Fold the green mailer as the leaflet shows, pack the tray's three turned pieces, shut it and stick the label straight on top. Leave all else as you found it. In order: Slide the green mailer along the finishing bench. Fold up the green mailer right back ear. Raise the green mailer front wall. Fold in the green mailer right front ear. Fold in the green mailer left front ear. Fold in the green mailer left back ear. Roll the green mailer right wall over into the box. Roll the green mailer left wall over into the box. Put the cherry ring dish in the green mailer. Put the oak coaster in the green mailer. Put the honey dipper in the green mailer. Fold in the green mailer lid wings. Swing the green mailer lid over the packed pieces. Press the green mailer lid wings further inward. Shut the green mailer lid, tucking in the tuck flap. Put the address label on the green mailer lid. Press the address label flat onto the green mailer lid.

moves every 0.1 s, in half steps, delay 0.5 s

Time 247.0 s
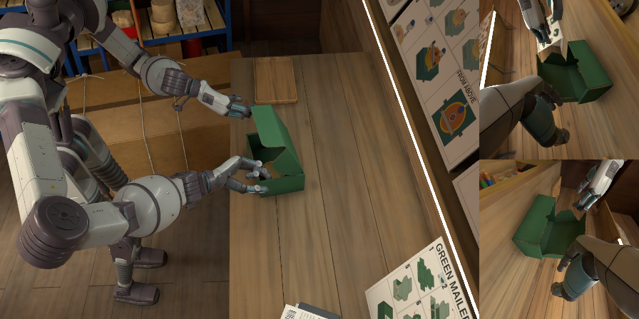C546 R504784489589543483525484595016t522533653i523584655m509554593e395702392 L489778576571553546441509580058t522481653i534403654m509403654e382793661

R511494485513512517500 L535472491467464539500
L533476488469460536500e575488404
L535480481471458536500e581472432
L537484479473458536500e581460462
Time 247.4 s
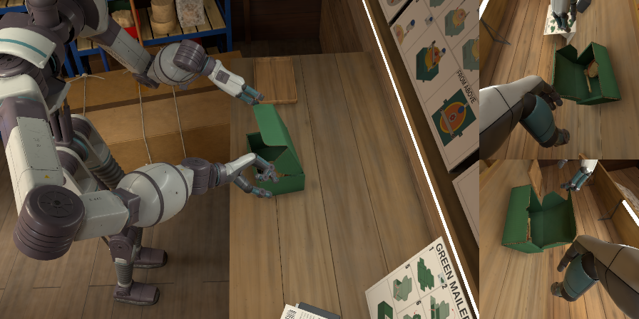C546 R509781482568570480550475583016t522533653i523584655m509554593e397693392 L495769578540584537424509564058t522481653i534403654m509402654e397795645

L538486477472458534500e581452486
L538488475470458534500e574450497
L538490475470458534500e572442521
L538486475470458534500e569432543
